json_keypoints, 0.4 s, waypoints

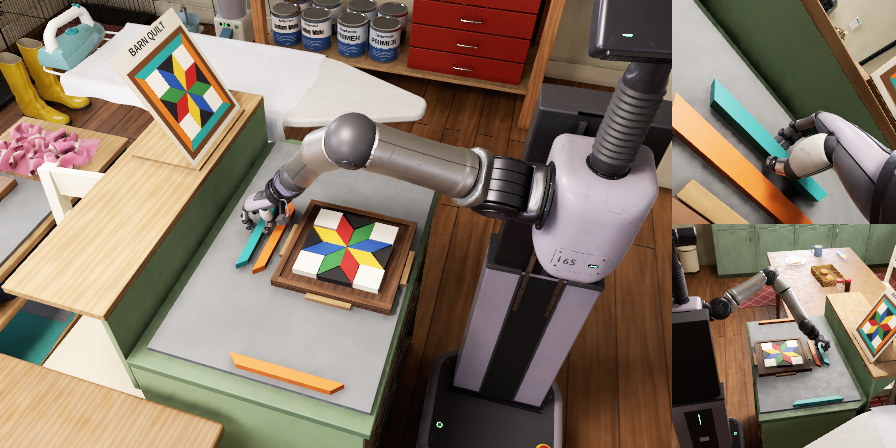R 26 -658 885, 0 0 -100, -4 -100 0, 16, tips 12 25 104, 20 53 105, 5 54 105, -8 34 51. Base. Camera 870 -234 1846, -67 -19 -71, -27 96 0
{"arm": {"points": [25.8, -657.6, 1004.7, 26.9, -639.8, 884.6, 25.6, -676.1, 884.8], "thumb": [12.2, 24.8, 104.3], "index": [19.6, 53.4, 105.4], "middle": [4.7, 54.1, 104.7], "ring": [-8.4, 34.1, 51.3]}, "base": [0.0, 0.0, 0.000]}

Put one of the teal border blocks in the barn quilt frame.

{"arm": {"points": [27.3, -633.3, 1041.5, 27.8, -621.2, 921.6, 27.1, -643.1, 921.4], "thumb": [13.7, 40.0, 99.5], "index": [18.8, 45.2, 103.0], "middle": [4.9, 47.9, 102.0], "ring": [-8.4, 34.1, 49.7]}, "base": [0.1, 0.0, 0.000]}
